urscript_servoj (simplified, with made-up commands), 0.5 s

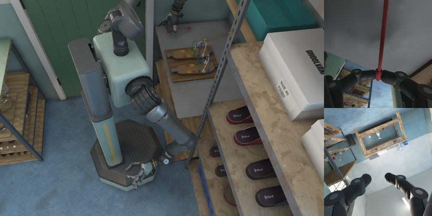R joints 37 29 -136 69 -69 41 -126, -78 -311 573, -99 9 -7, -11 -95 30, 22, tips 0 -21 145, 23 103 129, 0 19 147, -23 103 129. L joints 113 41 -141 70 -76 36 -148, 534 442 844, -27 -2 -96, 19 -98 -3, 6, tips 0 13 129, 23 -88 140, 0 -11 131, -23 -87 141. Torso joints 642. Base. Camera -167 -825 2089, 26 47 -84, 91 -42 4
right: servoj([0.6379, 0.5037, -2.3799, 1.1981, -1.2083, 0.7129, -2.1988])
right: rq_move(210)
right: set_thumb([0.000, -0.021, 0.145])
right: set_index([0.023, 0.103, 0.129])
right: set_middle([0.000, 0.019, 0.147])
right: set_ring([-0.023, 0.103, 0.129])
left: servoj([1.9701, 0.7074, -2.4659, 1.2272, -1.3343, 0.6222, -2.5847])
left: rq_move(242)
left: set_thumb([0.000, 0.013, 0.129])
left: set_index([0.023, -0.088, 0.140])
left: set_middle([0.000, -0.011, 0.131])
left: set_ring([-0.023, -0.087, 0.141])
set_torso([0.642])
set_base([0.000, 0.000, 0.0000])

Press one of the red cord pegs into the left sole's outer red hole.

right: servoj([0.6384, 0.5016, -2.3814, 1.1954, -1.2101, 0.7162, -2.2010])
right: set_middle([0.000, 0.019, 0.146])
left: servoj([2.3028, 1.1184, -2.2783, 1.7358, -1.1991, 0.2435, -2.3676])
left: rq_move(255)
left: set_thumb([0.000, -0.009, 0.111])
left: set_index([0.023, -0.078, 0.146])
left: set_middle([0.000, 0.024, 0.099])
left: set_ring([-0.023, -0.078, 0.145])
set_base([0.000, 0.000, -0.0002])
